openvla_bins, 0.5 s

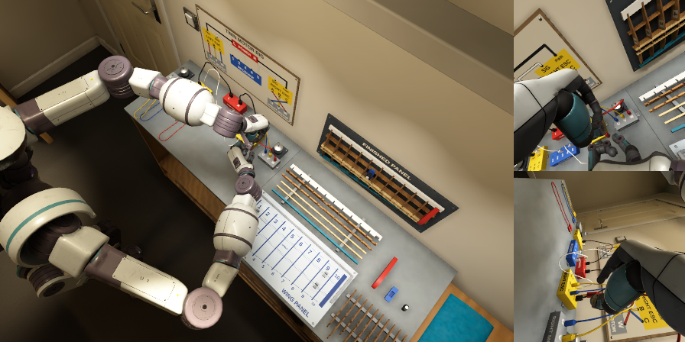R -42 -89 1481, 37 -38 85, -68 -73 -3, 14, tips 21 34 153, 23 82 155, 9 54 92. L 1 -125 1377, 0 43 90, -69 65 -31, 0, tips 24 -50 134, 28 -66 136, 8 -56 78. Base. Camera 1421, -1 -43 -90

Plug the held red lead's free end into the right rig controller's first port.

137 120 137 128 128 128 31 128 128 128 128 128 128 128 128 128 128 128 128 128 128 128 0 128 128 128 128 128 128 128 128 128 128 128 128
